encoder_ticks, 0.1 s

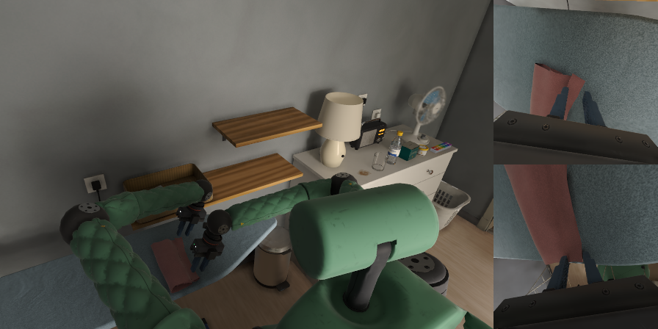R joints 77 33 -93 116 -102 61 82, 635 67 23, 0 42 -91, 1 -91 -42, 28. L joints 94 18 -112 86 85 -92 -112, 832 50 23, 0 42 -91, 0 -91 -42, 28. Torso joints 725. Base. Camera -119 344 975, 72 -45 -53, -50 -86 4
2922,2429,991,3368,887,2739,2981,28,3113,2251,773,3022,3012,998,774,28,725,0,0,2048

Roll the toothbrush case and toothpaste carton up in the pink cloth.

2929,2444,998,3378,901,2746,2974,31,3118,2250,784,3022,3023,992,771,33,725,0,0,2048
